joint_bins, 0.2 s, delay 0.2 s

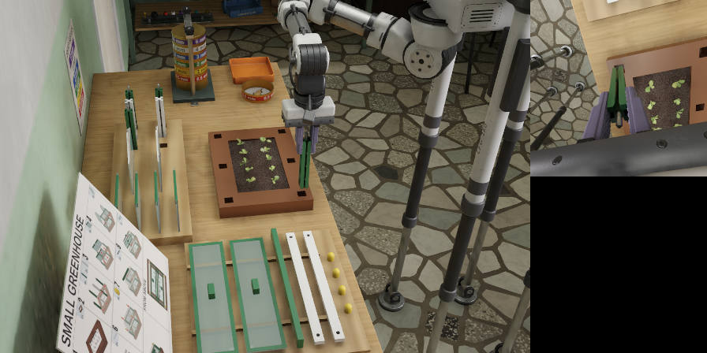R joints 42 101 -81 129 104 -89 -3, 575 152 177, 0 1 -100, 100 1 0, 20. Torso joints 639. Base. Camera 877 1321 1013, -14 -78 -61, -99 17 1

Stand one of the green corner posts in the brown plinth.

128 128 128 128 128 128 128 1 128 128 128 128
